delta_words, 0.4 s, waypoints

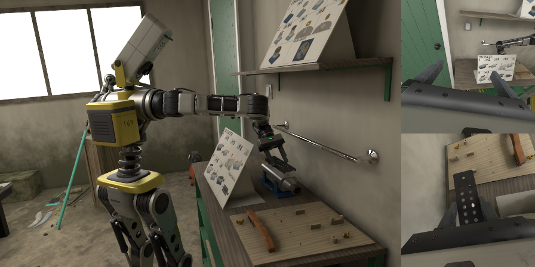R 311 391 1063, 22 77 -60, -97 11 -22, 52. L -322 33 1514, 95 30 1, -4 14 -99, 110. Base. Camera 552, -2 21 98, 100 9 0

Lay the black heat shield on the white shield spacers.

R right 17 down 16 away 65 tipnear 2 cw 3 close 10 L right 0 B500500500
